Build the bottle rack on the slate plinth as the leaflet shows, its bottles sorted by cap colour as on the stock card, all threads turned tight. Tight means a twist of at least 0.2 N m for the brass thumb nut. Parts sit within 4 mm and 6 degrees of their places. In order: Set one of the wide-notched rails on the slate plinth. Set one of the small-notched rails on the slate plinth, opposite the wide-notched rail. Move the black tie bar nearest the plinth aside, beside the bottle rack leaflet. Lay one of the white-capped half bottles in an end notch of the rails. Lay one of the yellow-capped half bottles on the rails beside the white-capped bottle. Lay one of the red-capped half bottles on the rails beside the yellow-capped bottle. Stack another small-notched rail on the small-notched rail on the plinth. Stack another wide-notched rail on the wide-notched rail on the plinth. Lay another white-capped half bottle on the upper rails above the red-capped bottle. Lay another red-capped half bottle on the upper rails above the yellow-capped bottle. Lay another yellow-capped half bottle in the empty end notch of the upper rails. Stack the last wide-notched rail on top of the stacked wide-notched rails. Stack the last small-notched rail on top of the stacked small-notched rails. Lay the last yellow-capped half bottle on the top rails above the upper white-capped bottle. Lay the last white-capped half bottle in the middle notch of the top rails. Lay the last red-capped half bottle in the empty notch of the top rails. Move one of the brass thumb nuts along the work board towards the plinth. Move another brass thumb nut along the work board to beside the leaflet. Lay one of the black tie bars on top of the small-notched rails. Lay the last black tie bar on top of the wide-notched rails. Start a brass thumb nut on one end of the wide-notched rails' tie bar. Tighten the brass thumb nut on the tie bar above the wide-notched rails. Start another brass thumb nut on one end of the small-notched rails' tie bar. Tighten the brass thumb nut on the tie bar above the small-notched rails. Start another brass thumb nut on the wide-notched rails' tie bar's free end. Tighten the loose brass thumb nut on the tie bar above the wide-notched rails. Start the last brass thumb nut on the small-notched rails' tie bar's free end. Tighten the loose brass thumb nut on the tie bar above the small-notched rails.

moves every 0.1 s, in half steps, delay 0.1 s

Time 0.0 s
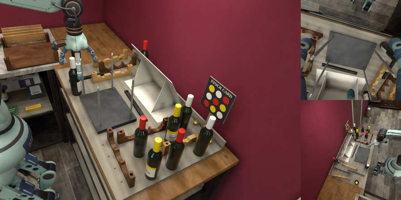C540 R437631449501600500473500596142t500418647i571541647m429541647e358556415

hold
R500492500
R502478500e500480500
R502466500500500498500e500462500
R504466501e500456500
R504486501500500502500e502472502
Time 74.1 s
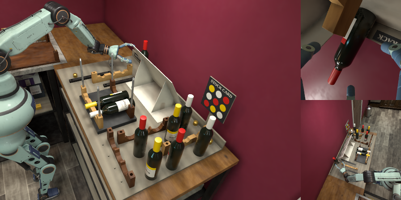C540 R489689579599516499501500600120t500432647i559534647m441534646e392612534

R528510505
hold
hold
R498500500
R502502500
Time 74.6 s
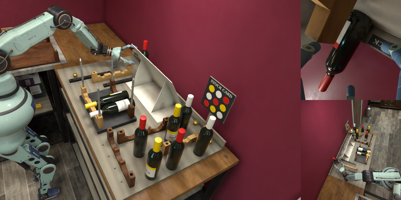C540 R491689579599517500500500600120t500432647i559534647m441534646e393614533

R518502501500500502500
R534504504
R544506506
R544506506
R542506503
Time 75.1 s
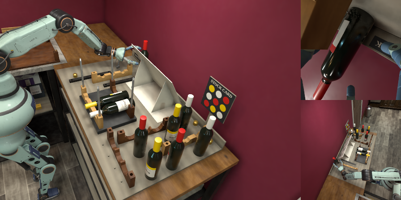C540 R500691580598518500500500600120t500432647i559534647m441534646e397620533

R540504503
R532504504
R524504504
R516504503
R510502500
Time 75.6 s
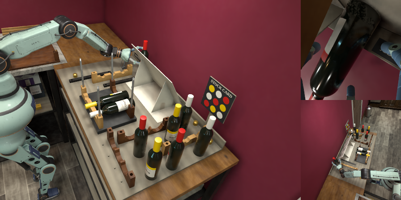C540 R508692581598517500500500600120t500432647i559534647m441534646e400627532

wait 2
R500500500
hold
Rt500506500i491495500m509495500
Ri479488501m521488501
Rt500505500i482489502m518490502
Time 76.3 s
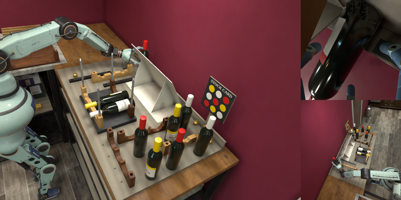C540 R508692581598517500500500600103t500437647i550529647m450529647e400627531

Ri485491502m514492502
Ri486492501m513492501
Ri485492500m514492500
Ri485492499m514492500
Ri485492498m514492499
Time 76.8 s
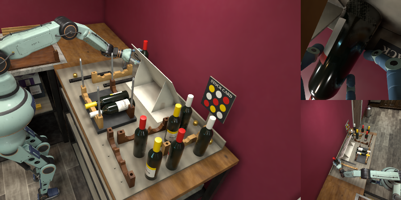C540 R508692581598517500500500600066t500438647i526515649m473516649e400627531

Ri489493498m513493498
hold
Ri494496498m505497498
Ri493495498m506496498
Rt500499499i493494497m506495497
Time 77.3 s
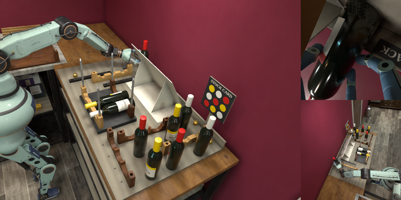C540 R508692581598517500500500600048t500437647i514509647m485509647e400627531

Rt500511500i494495497m507495497
R500500500502500500500t500528498i481488487m519488487
Rt500541494i470481474m530481475
R500500500t500544491i469478470m530478471
R500500500498500500500t500543491i474477474m524478475
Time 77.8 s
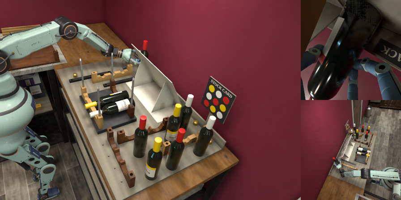C540 R509692581598518500500499600037t500441646i506509643m495509643e400627531

Ri475477475m523477476
Rt500542492i476476475
hold
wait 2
R500474500i477476476m522476477
R500446500
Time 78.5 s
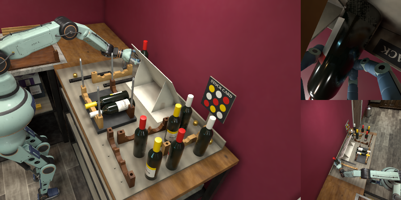C540 R509689581598518500500500600037t500441646i506508643m495508643e400626531

R505412495503502496500
R508396487505504495500t500542492i477476476m520476478
R511386482507504493500
R512386476510504492500i478475476
R510390467514506490500m519475479
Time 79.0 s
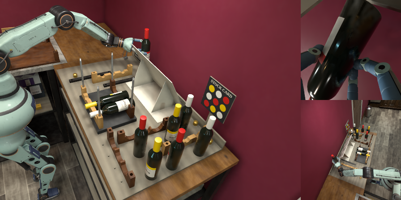C540 R511665578599513498503494600037t500441646i506508643m495508643e398609526

R505390460518508489500
R499396449522512490500t500542491i479475477
R492404440526514490500m518475479
R486412430528516489500
R479418423532520490500t500542492i480476478m517476481
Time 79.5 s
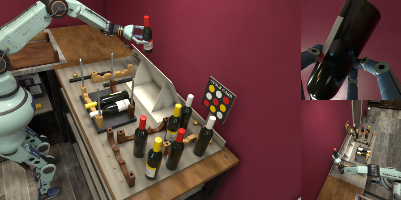C540 R511638563599505490511471595036t500440646i506507643m495507642e393591518

R474426416534522492500
R471432412534522492500m516476482
R465440409534522492500
R462448406534522492500i481476479m515476482
R458458403536524494500
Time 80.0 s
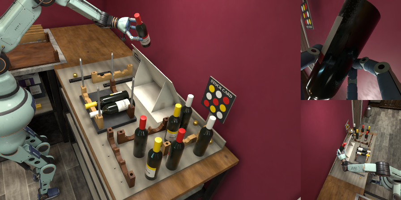C540 R502621539596504472525440576036t500439646i506506643m495506643e385574506

R457470401537526496500i482476480m514476483
R453488400537526498500
R450504402536526502500
R450520406535528506500i483476480m513476483
R447534409535528508500
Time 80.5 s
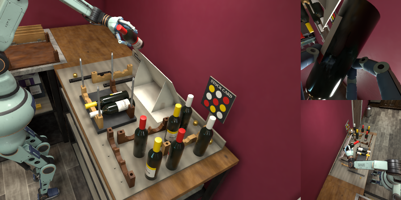C540 R489620509586519453541418540036t500438645i506505643m494505643e376563495

R446548413539528509500i484476481m512476484
R447558421543528510500
R449566434545530510500t500544492i485476482m512476485
R452572451547530508500
R458578464550532507500
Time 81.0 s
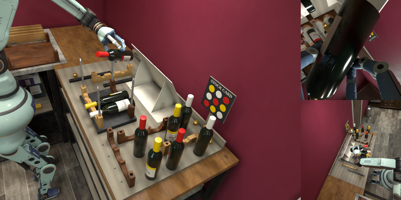C540 R476637492572544446551414498036t500436645i506504643m494504643e370559488

R460582475550530507500
R463588481547530508500
R464594485547532508500
R469598490543532508500
R475602493539530507500t500544493i486477483
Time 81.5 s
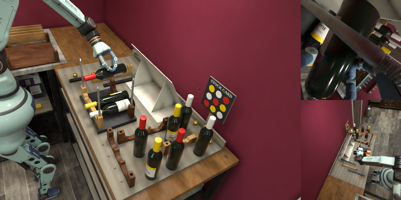C540 R466663487554570453547429448036t500436645i506504643m493504643e375560487

R481604495529526507500
R485596495519518507500
R490578498509510504500
R496556501
R498530502
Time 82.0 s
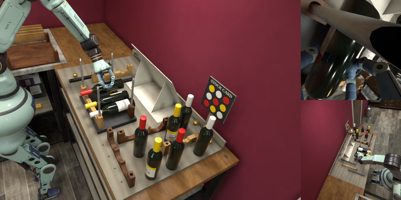C540 R463687486544579457540440431036t500436645i506504643m493504643e387568490

R498508502502498502500
hold
R498496500502500500500
R498496500
hold
R498498500
